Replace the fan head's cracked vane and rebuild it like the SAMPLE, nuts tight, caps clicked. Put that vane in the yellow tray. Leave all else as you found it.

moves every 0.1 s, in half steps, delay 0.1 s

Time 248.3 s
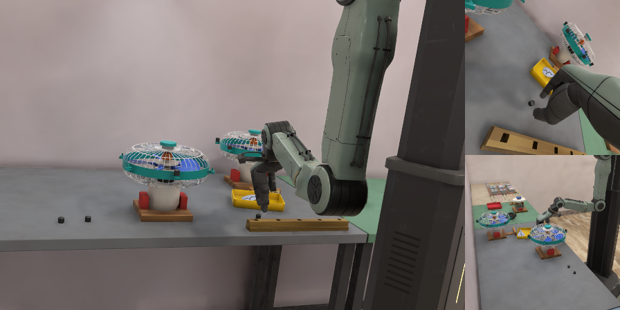C511 R532603605513599505483497599016t520531649i520581650m508553589r487548579e557559491

R503502501493510517500
R502502499495506509500
R502502499499502503500
hold
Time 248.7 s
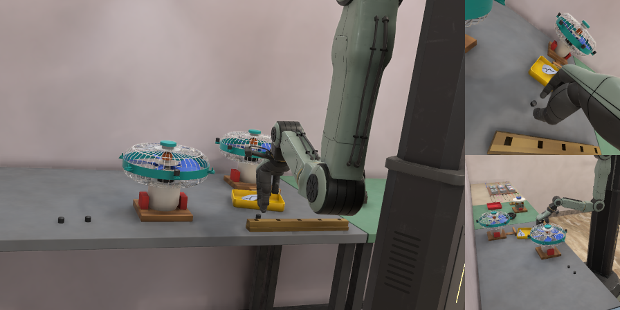C511 R532603605501600499490501600016t520531649i520581650m508553589r487548579e556559492

hold
R496514502
R494530505t500502500i500498500
R493534508t500505500i501495500
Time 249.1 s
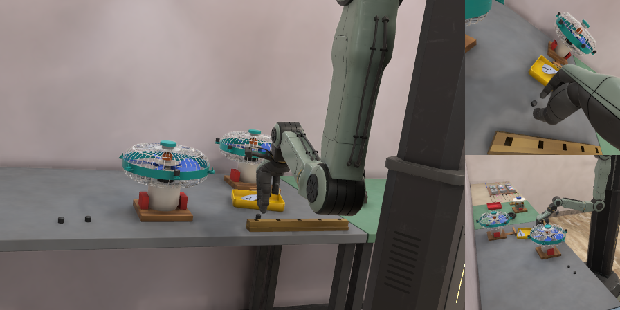C511 R532605605500600499491501600016t520531649i520581650m508553589r487548579e556559492

R495528507t500505500
R497516504t500505500i501495500
Rt500505500i500495500
Rt500504500i500495500
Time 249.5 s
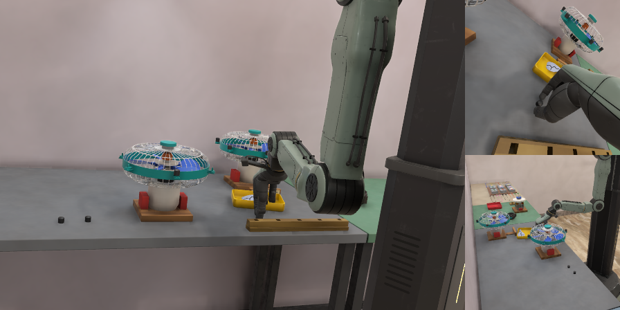C511 R531611606500600499491501600010t520536649i521577650m508553589r487548579e556559493

Rt499505500i500495500
Rt500505500i501495500
Rt500501499i500498499
Rt501505498i501495498m500500498r500500499
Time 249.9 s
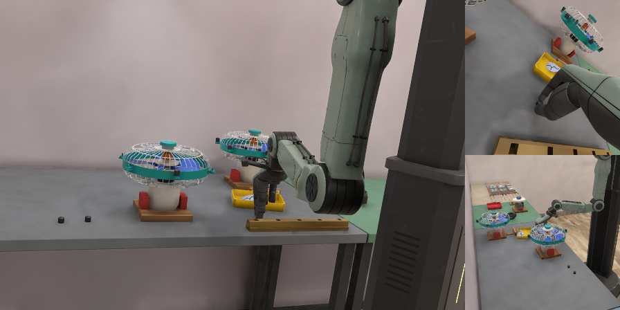C511 R531611606500600499491501600003t519540649i521572650m508553589r487548579e556559493

Rt501506498i501494498m500500496r500500496
R499498498t501507498
R496480497m500500496r500500496
R490458494m500500496r500500497
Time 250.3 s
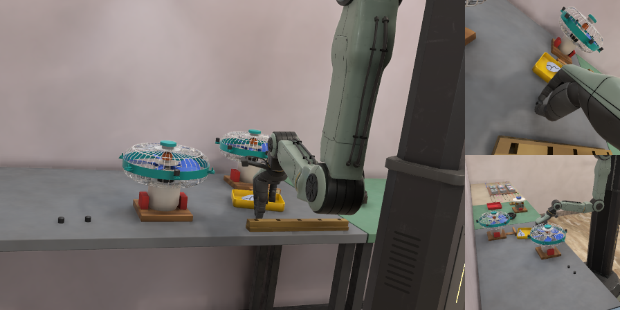C511 R531611606500600499491501600002t520541648i521571650m508553586r487548576e556559493

R473436486i501494498m500500496r500500497
R458422478t501505499m500500496r500501497
R447418472500502500500
R440422467500506500500m500500497r500501498
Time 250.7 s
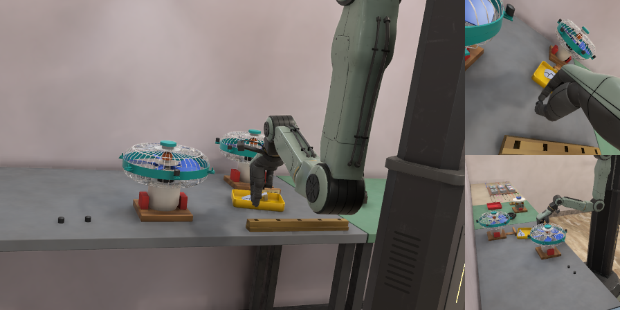C511 R526598603500600500491500600002t520541648i522571650m508553581r487548572e556559493

R436426464498516501500
R432428464498524501500t501506498m500500498r500501498
R429430463498530501500
R428434461498530501500
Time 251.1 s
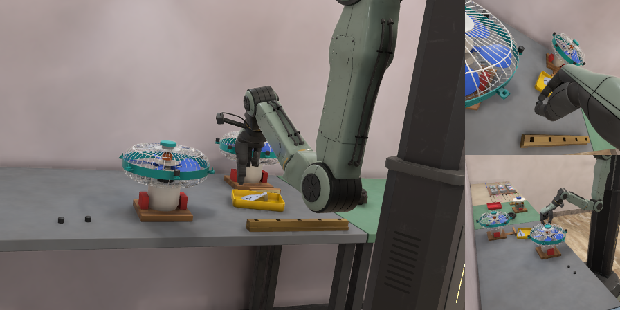C511 R512581596500600500502500600002t520541649i522571650m508553579r487550570e554558496

R434444463498526501500
R442458466497522499500
R457478476497516499500
R474494488498508501500
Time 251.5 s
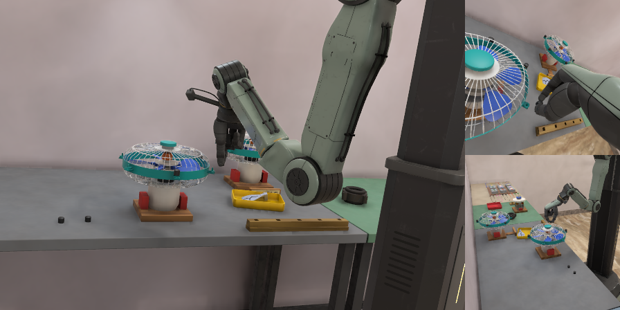C511 R499570588500600500521500598002t520541648i522571650m508553578r487550569e545557504

R488500494
hold
R500500500
hold
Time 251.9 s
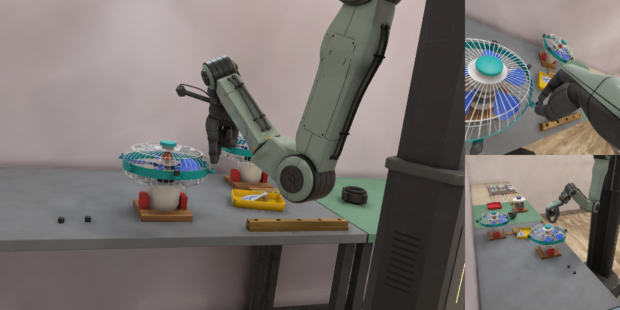C511 R494568586500600500526500597002t520541648i522571650m508553578r487550569e543557505

R498502501
R491510504502500499500
R486516507504502498500
R492514506
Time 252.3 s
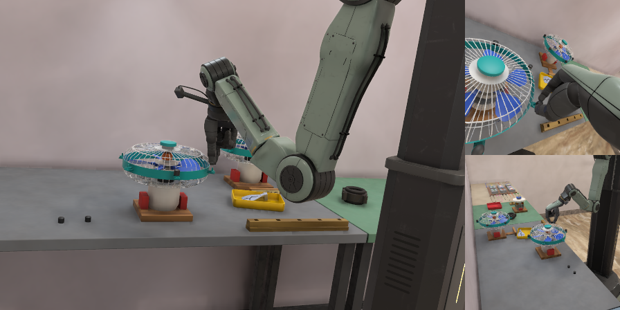C511 R493569586500600500526500597002t520541648i522571650m508553578r487550569e543557505

R500510504
R504508503
R505508502
R503510501
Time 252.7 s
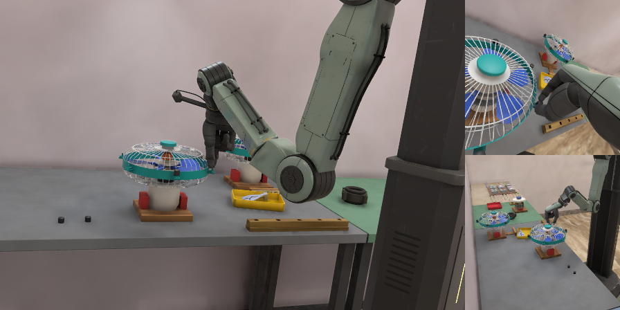C511 R493572587501600501527499596002t520541648i522571650m508553578r487550569e543557505

R500512500
hold
hold
R500500500
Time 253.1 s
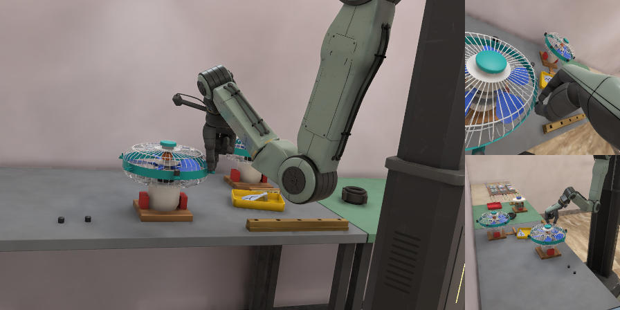C511 R493574587501600501527499596002t520541648i522571650m508553578r487550569e544557504

hold
Rt501505499i500496499
Rt500502500i500499500
R500500500500498500500t500499500i500501500
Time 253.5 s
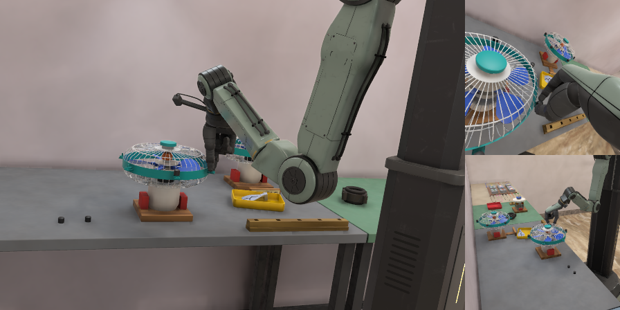C511 R493574587501600501527499596002t520541648i522571650m508553578r487550569e544557504

hold
R500500500500500500500t500499500i500501500
Rt500499500i500501500
Rt500497500i499503500
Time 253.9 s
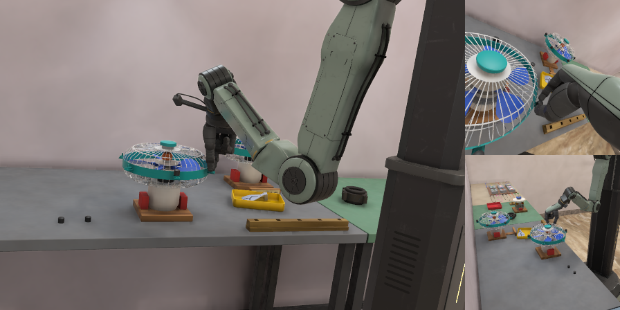C511 R493574587501600501526499597004t520539649i522573650m508553578r487550569e544557504

R500498500t500493500i499507500m500500502r500499503
R500494500i499507500m500499506r500499506
R498478501t500495500m500499505r500499507
R492460506m500500503r500499506
R475446521m500500503r500499504
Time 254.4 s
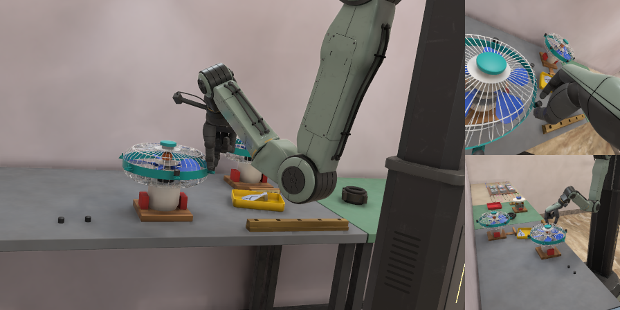C511 R493571587500600501526499596014t519533649i521580650m508552583r487549575e543557505

R454442538r500500503
R433450550r500500502
R419462557m500500503
R410474552
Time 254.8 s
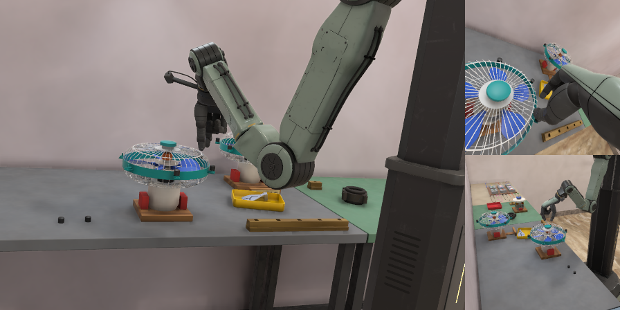C511 R483560595501600501526499596015t519532648i521581650m508552585r487549579e531552516

R405482543m500500503
R400492532m499501502
R395502522501498502500
R395512504
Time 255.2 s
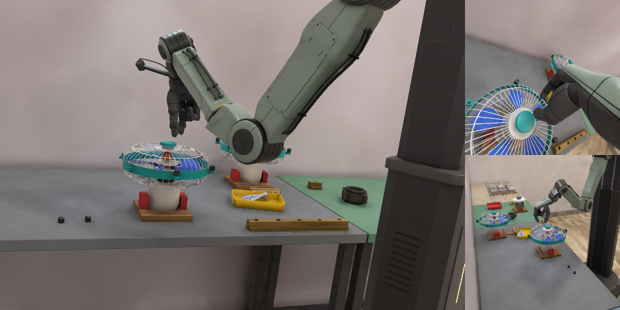C511 R465556604501600500526499596015t519532648i521581650m508552588r487548580e515543527

R396518486m500500501
R403526464
R411534449
R425540436
